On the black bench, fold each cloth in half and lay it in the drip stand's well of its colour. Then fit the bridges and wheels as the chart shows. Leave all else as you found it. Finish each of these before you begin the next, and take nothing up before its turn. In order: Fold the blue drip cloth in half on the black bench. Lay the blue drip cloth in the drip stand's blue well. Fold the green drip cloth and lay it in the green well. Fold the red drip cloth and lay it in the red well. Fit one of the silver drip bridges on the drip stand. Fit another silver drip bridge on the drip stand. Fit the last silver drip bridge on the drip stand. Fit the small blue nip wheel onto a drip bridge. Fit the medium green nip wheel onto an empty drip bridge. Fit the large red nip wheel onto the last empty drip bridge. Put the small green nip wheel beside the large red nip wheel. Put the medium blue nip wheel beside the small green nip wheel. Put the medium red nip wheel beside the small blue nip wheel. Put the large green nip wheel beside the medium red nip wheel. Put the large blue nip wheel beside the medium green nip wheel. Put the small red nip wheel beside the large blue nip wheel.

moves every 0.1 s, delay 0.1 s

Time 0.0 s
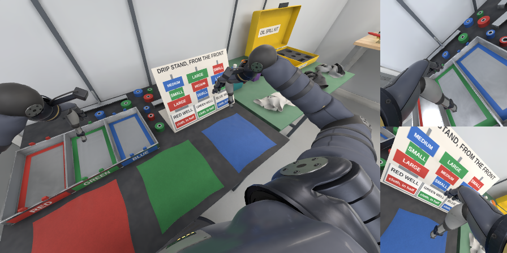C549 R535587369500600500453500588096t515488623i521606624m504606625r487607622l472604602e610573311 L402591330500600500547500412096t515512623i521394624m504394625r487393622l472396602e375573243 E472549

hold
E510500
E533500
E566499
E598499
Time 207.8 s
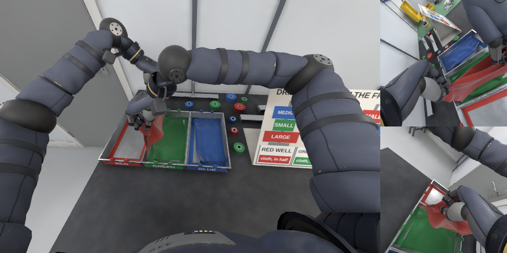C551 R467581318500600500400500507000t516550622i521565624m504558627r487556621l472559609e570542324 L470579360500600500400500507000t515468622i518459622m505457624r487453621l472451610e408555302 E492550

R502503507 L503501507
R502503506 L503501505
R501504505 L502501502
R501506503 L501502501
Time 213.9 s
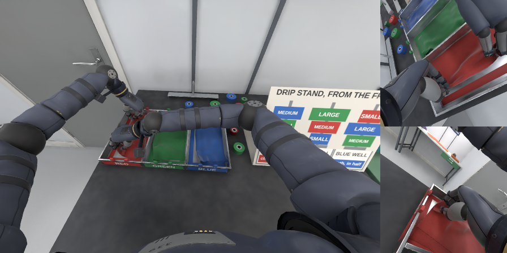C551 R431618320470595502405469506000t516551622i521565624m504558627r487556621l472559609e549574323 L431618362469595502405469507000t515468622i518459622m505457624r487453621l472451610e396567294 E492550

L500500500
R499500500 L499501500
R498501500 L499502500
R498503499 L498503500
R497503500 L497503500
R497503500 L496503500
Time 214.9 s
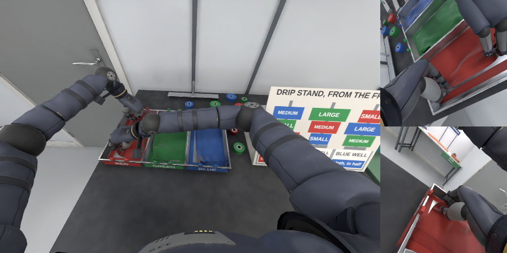C551 R429620320470595502405470506000t516551622i521565624m504558627r487556621l472559609e547575322 L429620362469595502405469507000t515468622i518459622m505457624r487453621l472451610e395568293 E492550

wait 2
Rt500493500
hold
Rt500492501
Rt498489502
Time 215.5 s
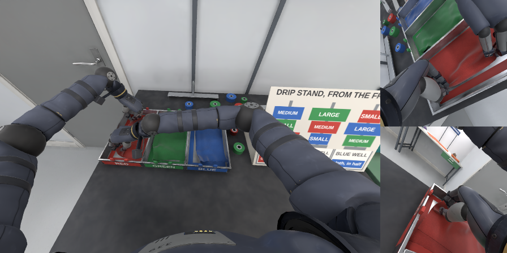C551 R429620320470595502405469506000t516545622i521563623m504554625r487556621l472559609e547575322 L429620362469595502405469507000t515468622i518459622m505457624r487453621l472451610e395568293 E492550

Rt497488502i500499500
Rt497488501m500496498
Rt498490501
hold
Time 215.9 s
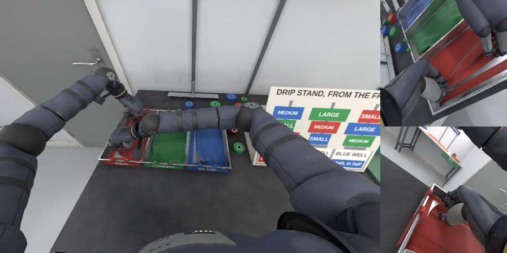C551 R429620320470595502405469506008t514532624i521561623m504549623r487557621l472559609e547575322 L429620362469595502405469507000t515468622i518459622m505457624r487453621l472451610e395568293 E492550

hold
hold
Li501500500m500496501r500496500l499496500
Li500496502
Lm500496501r500496500
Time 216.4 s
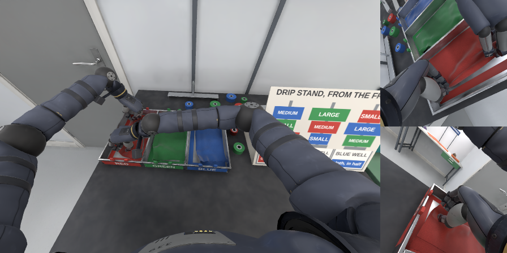C551 R429620320470595502405469506010t513530624i521561623m504548623r487557622l472559609e547575322 L429620362469595502405469507000t515467622i519457623m505456624r487452621l472450609e395568293 E492550

Li501496501m500495500r501496500l500496500
Li501496501m499495500r501496500l500496500
Lr501496500l500496500
Li501496502m500495500r500496500l500496500
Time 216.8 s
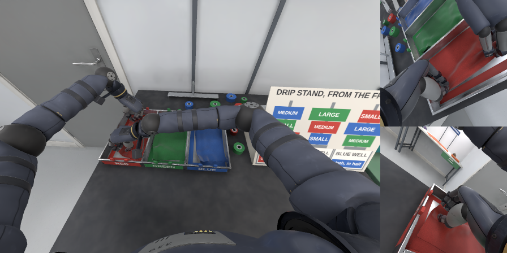C551 R429620320470595502405470506010t513530624i521561623m504548623r487557622l472559609e547575322 L429620362469595502405469507000t515464621i519453624m505450624r488447621l471445609e395568293 E492550

Lm500495500r500496500l500496500
Lt501495498i501496501r500496500l500496500
Li500496501m500496500r500495500l500496500
Li500496501m500495500r499495500l500495500
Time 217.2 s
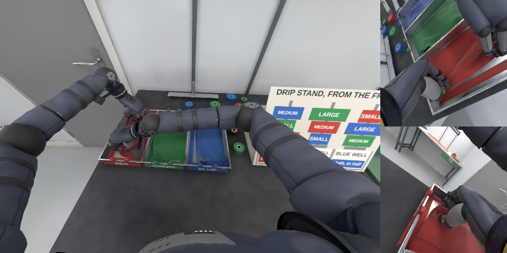C551 R429620320470595502405470506010t513530624i521561623m504548623r487557622l472559609e547575322 L429620362469595502405469507000t516460620i520449626m504445624r488442621l471441609e395568293 E492550

Li500496500m500495500r499494501l501495500
R500500500t502498500i500505502m500514502r500509500l500508500 Lt499511505i501492499m500494501r499497501
R500498500t503488500i500513502m500524502r500513500l499516500 L500498500t499519505i501484499m500488501r500490500l501491500
R500495500t503477500i500521502m500527502r500525500l501519501 L500495500t499526504i501475500m500486501r500483500l500484500
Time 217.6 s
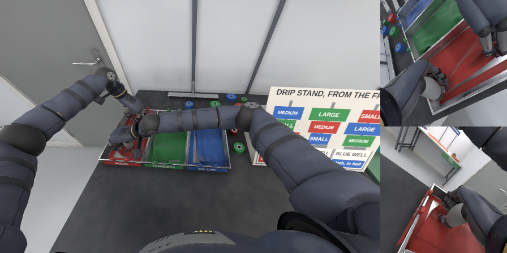C551 R429620320470595502405470506015t514529624i521564624m504554624r487561622l472563609e547575323 L429620362469595502405469507008t516463622i521442626m504438625r487436622l472435609e395568293 E492550

R500492499t502473499i500518501m500525501l500517500 L500492500t499524501i500480500m500483500l500483500
R500490499t501478498i500511500r500514500l502511500 L500490500500500499500i500485499m500485500r500488500l501488500
R500489500500500498500t499495500l500508499 L500489499500500498500i500493499r500493500l501494500
R500488500500500497500t499505501 L499489499500500497500l501496499
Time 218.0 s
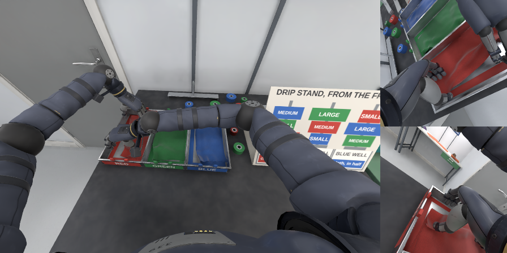C551 R429617320470595502405470506066t517502623i521584626m504583625r487584622l473583610e546573323 L429617362470595502405470507056t515489624i521418625m504419625r487419622l472417610e395566293 E492550

R499488500500500497500t499508501 L499489500500500496500
R499489500500500496500 L500488500500500496500
R499489500499500496500 L501489500499500497500
R500489500499500497500e495486502 L501489500499500497500
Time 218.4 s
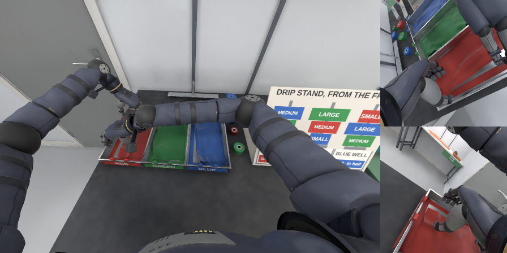C551 R429612320475597502403475506060t515509624i521584625m504584625r487584622l472586609e544568324 L429612362475597502403475507060t515491624i521416625m504416625r487416622l473414609e394565293 E492550

R500488500500500497500 L501489500500500496500
R500489500500500496500 L500489500500500496500
R499489500500500496500 L501489500500500496500
R499489500500500497500 L502489500500500497500
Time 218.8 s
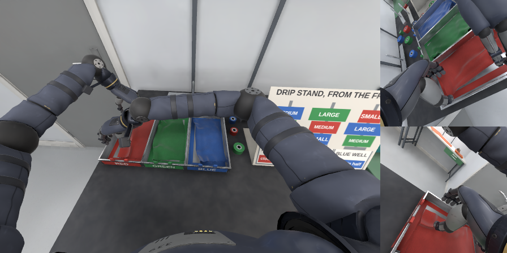C551 R429607320481598501402481507060t515509624i521584625m504584625r487584622l472586609e542562325 L430607362481598501402481507060t515491624i521416625m504416625r487416622l473414609e394564293 E492550

R500490500500500497500 L501490500500500497500
R500492500500500497500 L501491500500500497500
R500493500 L501494500
R500495500500500499500 L501496500500500499500
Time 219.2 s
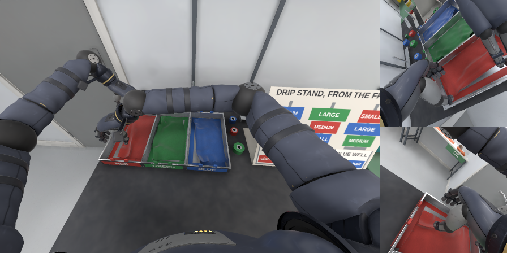C551 R429603320485599501401485507060t515509624i521584625m504584625r487584622l472586609e540559325 L430603362485599501401485507060t515491624i521416625m504416625r487416622l473414609e394563293 E492550

hold
L500499499
R500500500
hold
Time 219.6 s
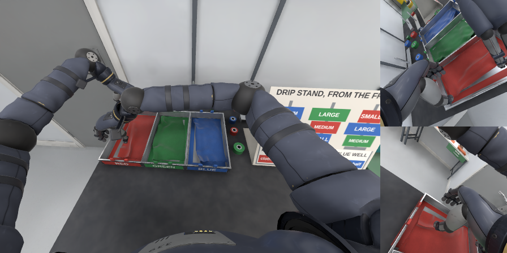C551 R429602320485599501401485507060t515509624i521584625m504584625r487584622l472586609e540558325 L431602362486599501401486507060t515491624i521416625m504416625r487416622l473414609e393563293 E492550

L500500500
R500497500 L500497500e499494500
R500492500e500491500 L501492500e500490501
R500487500e500485500 L500486500e500486500
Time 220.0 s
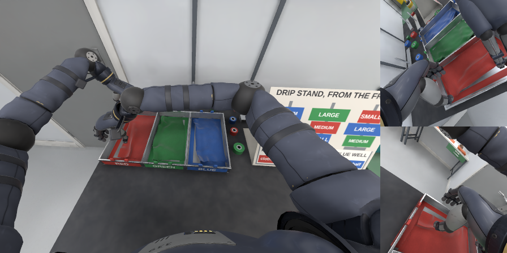C551 R429602320485599501401485507060t515509624i521584625m504584625r487584622l472586609e540558324 L431602362486599501401486507060t515491624i521416625m504416625r487416622l473414609e393562293 E492550

R501482499e500481500 L500482500e500481500
R501478499e500479500 L500478500e500478500
R500473500e500476500 L501474500e500476501
R500476500e499478500 L501476500e500479500
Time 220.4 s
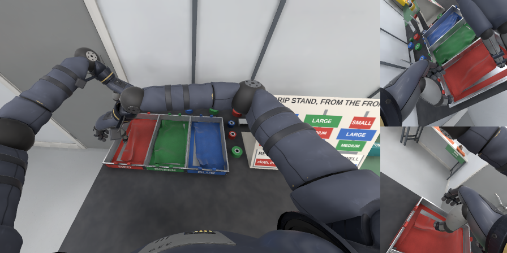C551 R429601320485599501401485507060t515509624i521584625m504584625r487584622l472586609e540557325 L431601362486599501401486507060t515491624i521416625m504416625r487416622l473414609e393562293 E492550

R500480500e499481500 L500479499e500481500
R500479500e500480500 L500479499e500480500
R500478500e500478500 L500478500e500478500
R500478500e500478500 L500478500e501478501
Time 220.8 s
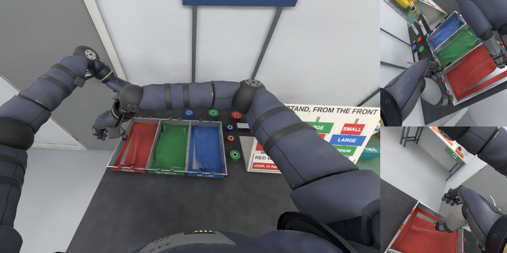C551 R429600320485599501401485507060t515509624i521584625m504584625r487584622l472586609e540557325 L431600362486599501401486507060t515491624i521416625m504416625r487416622l473414609e393562293 E492550

R501479500e500479500 L500479500e500478500
R500479500e500479500 L500479500e500478500
R500479500e500478500 L500478500e500479500
R500479500e500479500 L500479500e500479500
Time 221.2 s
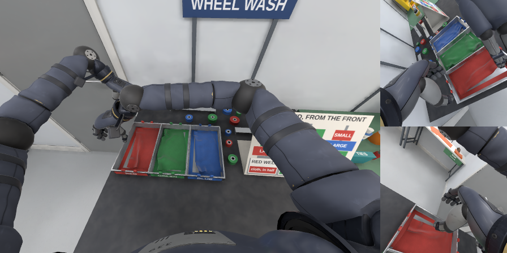C551 R429600320485599501401485507060t515509624i521584625m504584625r487584622l472586609e540557325 L431600362486599501401486507060t515491624i521416625m504416625r487416622l473414609e393562293 E492550

R500479499e500479500 L500480499e500479500
R500478500e500478500 L500478500e500478500
R501480500e500479500 L501479500e500479500
R501481500e500481500 L501480500e500480500
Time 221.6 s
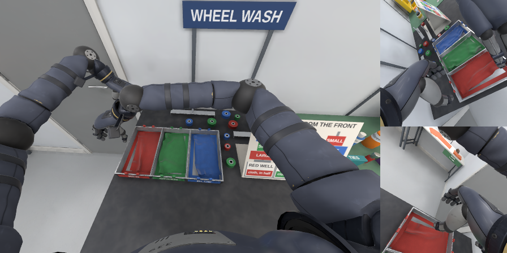C551 R429600320485599501401485507060t515509624i521584625m504584625r487584622l472586609e540557325 L431600362486599501401486507060t515491624i521416625m504416625r487416622l473414609e393561293 E492550

R500481500e500481500 L500481500e500481500
R500481500e499481500 L500481500e500482500
R500483499e500483500 L500483499e500483500
R500484499e500483500 L500485499e500482500
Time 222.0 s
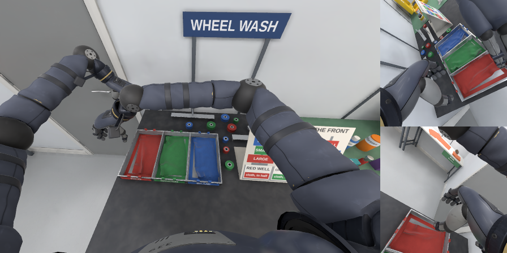C551 R429601320485599501401485507060t515509624i521584625m504584625r487584622l472586609e540557325 L431601362486599501401486507060t515491624i521416625m504416625r487416622l473414609e393562293 E492550

R500487500e500484500 L500488500e500484500
R500493500e500491500 L500492500e500491500
R500497500 L500497500e500496501
Le500500500
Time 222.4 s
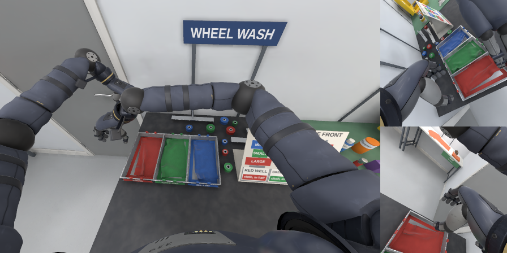C551 R429602320485599501401485507060t515509624i521584625m504584625r487584622l472586609e540558325 L431602362486599501401486507060t515491624i521416625m504416625r487416622l473414609e393562293 E492550

hold
hold
hold
B500500503
B499500510
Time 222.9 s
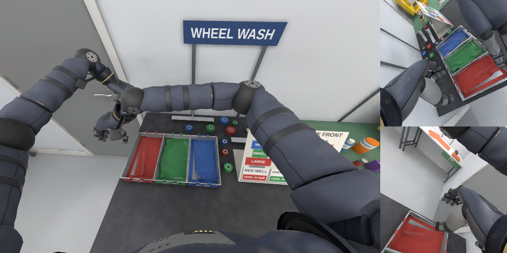C551 R429602320485599501401485507060t515509624i521584625m504584625r487584622l472586609e540558325 L431602362486599501401486507060t515491624i521416625m504416625r487416622l473414609e393563293 E492550

B497500520
B496500530
L498499498 B495500538
L498499498 B494500545
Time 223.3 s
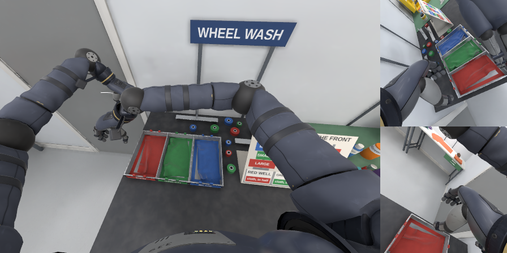C551 R429602320485599501401485507060t515509624i521584625m504584625r487584622l472586609e538558325 L431602362486599501401486507060t515491624i521416625m504416625r487416622l473414609e392562290 E492550

R499500499 B493500552
B493500559
L499499499 B492499565
R499499499 B491499570
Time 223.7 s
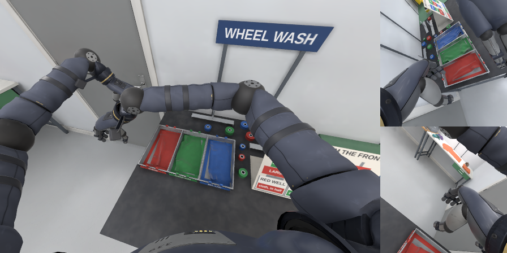C551 R429602320485599501401485507060t515509624i521584625m504584625r487584622l472586609e537558325 L430602362486599501401486507060t515491624i521416625m504416625r487416622l473414609e391562289 E492550

R499499498 B490499574
B490499576
B490499579
L501500499 B489499581
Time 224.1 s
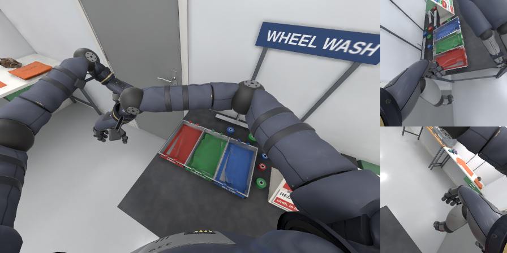C551 R429602320486599501401485507060t515509624i521584625m504584625r487584622l472586609e537558325 L430602362486599501401486507060t515491624i521416625m504416625r487416622l473414609e391562288 E492550

B489499581
B490499580
B490499578
B490499576
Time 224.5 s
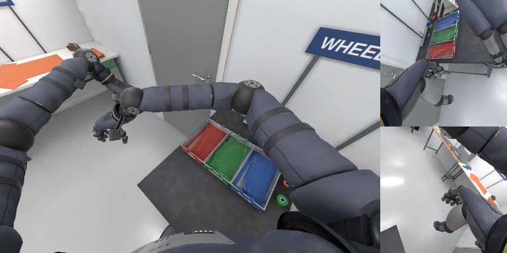C551 R429602320486599501401485507060t515509624i521584625m504584625r487584622l472586609e537558325 L430602362486599501401486507060t515491624i521416625m504416625r487416622l473414609e391563289 E492550

B491499572
B491499568
B492499562
B493499556
